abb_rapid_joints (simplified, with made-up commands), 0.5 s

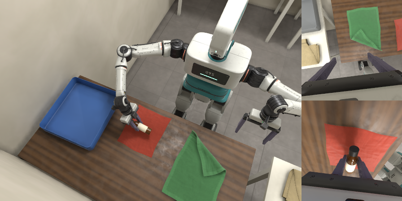R joints 93 60 -106 89 -68 67 -69, 491 -285 77, 1 37 -93, -100 -1 -2, 41. L joints 110 71 -72 122 -73 110 -125, 364 309 314, 20 0 -98, 0 -100 0, 128. Torso joints 353. Base. Camera 917 47 1371, -42 -23 -87, -45 89 -2
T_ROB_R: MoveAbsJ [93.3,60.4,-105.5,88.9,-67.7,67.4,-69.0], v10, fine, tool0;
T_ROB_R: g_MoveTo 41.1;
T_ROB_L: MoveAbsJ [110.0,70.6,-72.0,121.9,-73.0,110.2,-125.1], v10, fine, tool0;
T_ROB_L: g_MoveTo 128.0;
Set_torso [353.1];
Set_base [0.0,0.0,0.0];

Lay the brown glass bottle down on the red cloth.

T_ROB_R: MoveAbsJ [86.2,59.7,-105.1,82.5,-56.1,61.7,-79.3], v80, fine, tool0;
T_ROB_R: g_MoveTo 31.1;
T_ROB_L: MoveAbsJ [110.3,70.4,-71.9,121.6,-72.8,110.5,-125.1], v10, fine, tool0;
Set_torso [350.5];
Set_base [-0.2,0.0,0.0];
